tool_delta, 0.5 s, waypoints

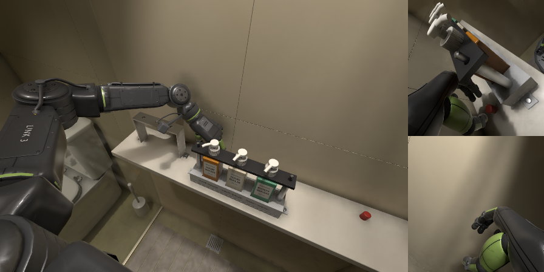R 324 -155 223, 7 96 26, 25 -26 93, 52, tips 15 13 124, 24 81 126, 6 80 125, -10 40 66, -21 39 59. L 21 478 426, 10 98 15, -85 0 53, 31, tips 15 -24 124, 24 -70 125, 6 -70 125, -10 -40 66, -22 -39 60. Base. Head 25 44. Camera 535, 0 69 72, 100 0 0

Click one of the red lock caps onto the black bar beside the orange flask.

R500500500500500500501t500500500m500500500l499500500 L503501527500500499494t500495500i500504500m500505500r500500500l500500500 B500500500 E499500
